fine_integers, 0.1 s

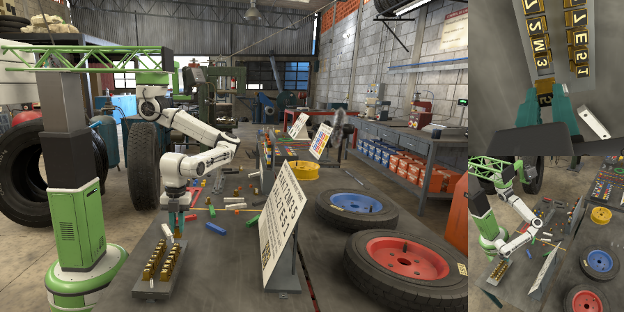R 516 -385 112, 0 0 -100, -100 -2 0, 17. Base. Camera 749 -1231 588, -5 97 -25, 100 5 1
51620,-38536,11221,-22446,21962,-40,1741,0,0,0

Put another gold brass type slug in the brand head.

51796,-38736,11114,-22351,22061,-37,11,10,3,-1
